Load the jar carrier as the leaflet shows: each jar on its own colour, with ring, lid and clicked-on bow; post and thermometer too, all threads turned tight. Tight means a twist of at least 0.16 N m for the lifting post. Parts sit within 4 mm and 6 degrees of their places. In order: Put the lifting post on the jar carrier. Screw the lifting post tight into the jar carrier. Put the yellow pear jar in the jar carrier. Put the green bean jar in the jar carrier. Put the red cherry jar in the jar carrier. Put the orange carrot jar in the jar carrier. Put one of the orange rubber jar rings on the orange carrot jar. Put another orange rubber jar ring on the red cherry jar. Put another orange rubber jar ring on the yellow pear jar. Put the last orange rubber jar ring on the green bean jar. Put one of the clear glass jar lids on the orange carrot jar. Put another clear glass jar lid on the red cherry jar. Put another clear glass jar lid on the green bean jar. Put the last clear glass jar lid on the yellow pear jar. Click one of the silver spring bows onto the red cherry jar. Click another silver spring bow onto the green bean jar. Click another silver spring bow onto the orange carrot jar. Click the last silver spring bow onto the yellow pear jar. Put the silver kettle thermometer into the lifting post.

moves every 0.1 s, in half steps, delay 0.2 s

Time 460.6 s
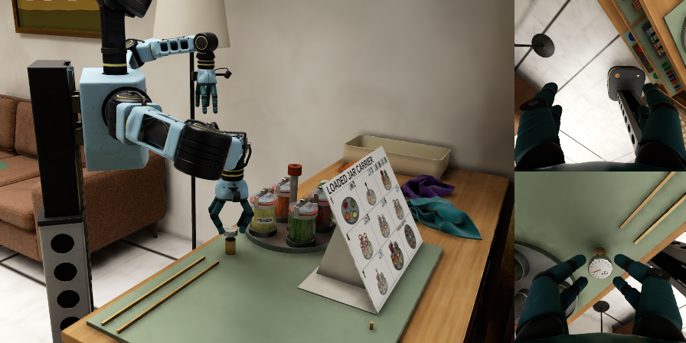C518 R487631532499600500402499480037t518473631i519527631m481527631r481473631e476559458 L457575665500600500531500405112t519566631i519434631m481434631r481566631e385535686

hold
Rt500507500i500494500m500494500r500506500
Rt500513500i500488500m500488500r500512500
Rt500513500i500488500m500488500r500512500
Rt500506499i500495500m500493500r500505500
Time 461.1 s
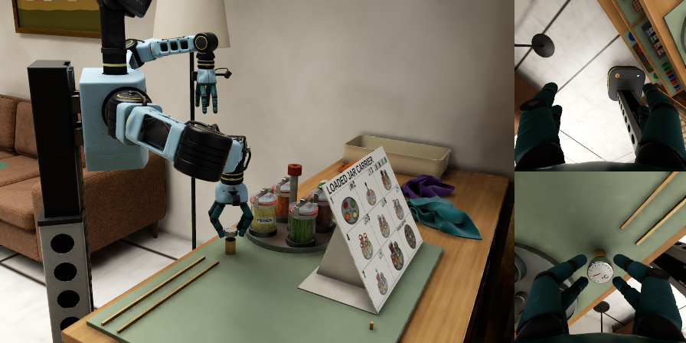C518 R487632532499600500402500480031t518476632i519524631m481525631r481475631e477560458 L457575665500600500531500405112t519566631i519434631m481434631r481566631e385535686

Ri500495500m500501500r500505500
Rt500507497i500491496m500490496r500510496
Rt500514494i500481491m500479491r500520491
Rt500519492i500474486m500471486r500526486
Rt500516493
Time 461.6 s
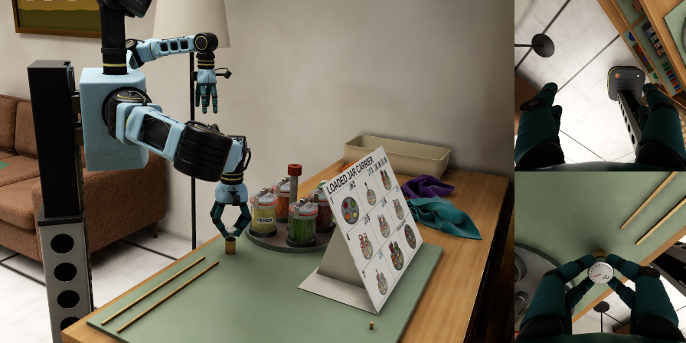C518 R487632532499600500402500480013t519486630i519515631m481517631r481484631e477560458 L457575665500600500531500405112t519566631i519434631m481434631r481566631e385535686

Ri500476488m500474487
Rr500524488
hold
hold
R498480498
R498460500
